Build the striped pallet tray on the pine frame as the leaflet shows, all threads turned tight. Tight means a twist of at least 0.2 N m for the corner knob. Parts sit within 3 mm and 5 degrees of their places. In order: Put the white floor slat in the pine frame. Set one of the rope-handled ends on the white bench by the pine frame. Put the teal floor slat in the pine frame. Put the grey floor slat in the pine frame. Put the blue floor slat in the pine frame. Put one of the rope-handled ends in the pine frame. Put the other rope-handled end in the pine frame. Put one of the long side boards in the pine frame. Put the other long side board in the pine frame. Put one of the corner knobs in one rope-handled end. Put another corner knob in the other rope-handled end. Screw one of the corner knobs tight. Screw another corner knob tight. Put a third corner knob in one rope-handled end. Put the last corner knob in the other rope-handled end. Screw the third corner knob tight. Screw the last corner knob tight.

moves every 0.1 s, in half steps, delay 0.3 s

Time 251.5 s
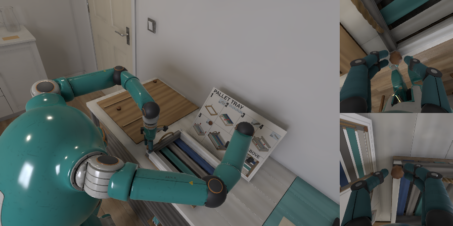C540 R589693388500600500441500419034t500474646i512525647m488525646e547642327 L496692408501600500529500404033t500526645i512475646m488475646e452635470

R499500501499394501500 L501500501500398500500
R497498500499394501500 L500500503500398500500
R499498499500394503500 L499500501500398500500
R499500499500394503500 L500500500500398500500
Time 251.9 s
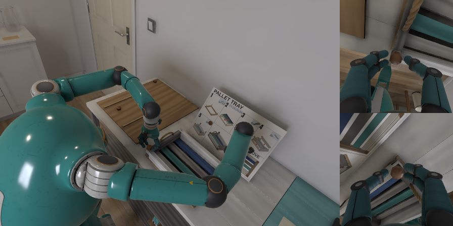C540 R588693388501600500517500402034t500474646i512525647m488525646e547641327 L496692408500600500588500453033t500526645i512475646m488475646e452634469

R500500497500394500500 L501500501501398501500
R499500499500394500500 L500500503501398501500
R500500497499394501500 L499500501500396500500
R501498499499394501500 L499500501500398500500
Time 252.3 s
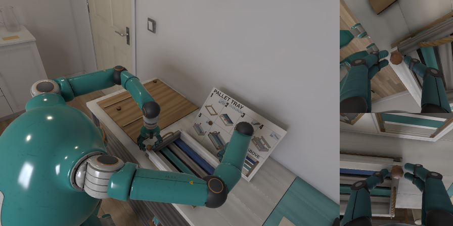C540 R588692388500600500583500444034t500474646i512525647m488525646e547640327 L496692409500600500596500528033t500526645i512475646m488475646e452634470

R501498499499394501500 L499500501500398500500
R501498499499394501500 L499500501501398501500
R501500499499402501500 L497498500501404501500
R500500500500440500500 L499498499500442500500
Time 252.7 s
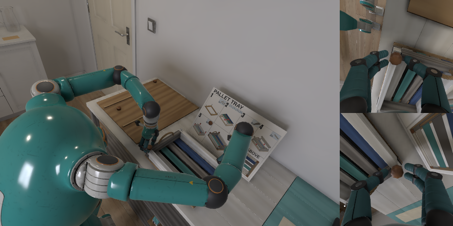C540 R588692388501600500598499522034t500474646i512525647m488525646e547640326 L496692409500600500548500588033t500526645i512475646m488475646e452634470

L500500500500480500500
hold
R500500500499500501500
hold
